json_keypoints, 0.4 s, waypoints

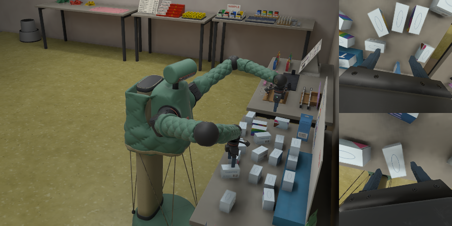R 490 -130 109, 1 0 -100, 47 -88 0, 79. L 654 446 248, 0 0 -100, 0 100 0, 79. Base. Camera 825 -1901 1334, -35 82 -46, 92 39 1
{"right": {"points": [489.5, -130.7, 228.7, 467.0, -86.3, 108.7, 513.3, -174.3, 108.7]}, "left": {"points": [654.2, 446.5, 368.0, 653.7, 495.6, 247.8, 654.1, 396.4, 248.1]}, "base": [0.0, 0.0, 0.000]}

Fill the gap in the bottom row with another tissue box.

{"right": {"points": [488.7, -132.0, 224.7, 466.4, -87.6, 104.7, 512.2, -175.9, 104.8]}, "left": {"points": [654.3, 446.5, 368.1, 653.8, 495.7, 248.0, 654.2, 396.5, 248.3]}}
